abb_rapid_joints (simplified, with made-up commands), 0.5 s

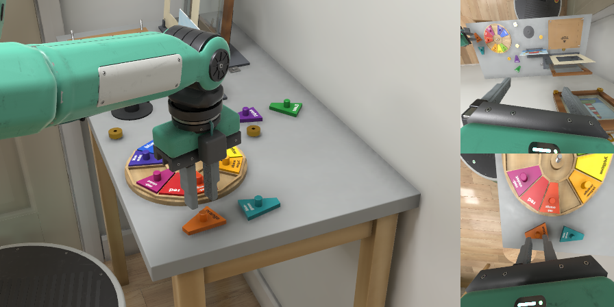R joints 111 72 -123 122 -91 75 -71, 463 -370 853, 0 0 -100, 87 50 0, 23. L joints 138 22 -99 79 -48 107 -120, 516 86 1308, 0 0 -100, 0 100 0, 110. Torso joints 556. Camera 425 -1093 1383, 9 84 -54, 99 -13 -2
T_ROB_R: MoveAbsJ [111.3,71.5,-123.5,121.9,-91.4,75.1,-71.1], v10, fine, tool0;
T_ROB_R: g_MoveTo 22.7;
T_ROB_L: MoveAbsJ [138.0,22.2,-98.9,79.2,-47.7,107.4,-119.8], v10, fine, tool0;
T_ROB_L: g_MoveTo 110.0;
Set_torso [555.8];

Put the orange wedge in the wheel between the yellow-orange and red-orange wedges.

T_ROB_R: MoveAbsJ [105.9,71.0,-122.3,120.8,-94.6,72.4,-70.5], v80, fine, tool0;
T_ROB_L: MoveAbsJ [138.1,22.2,-98.9,79.3,-47.7,107.4,-119.8], v10, fine, tool0;
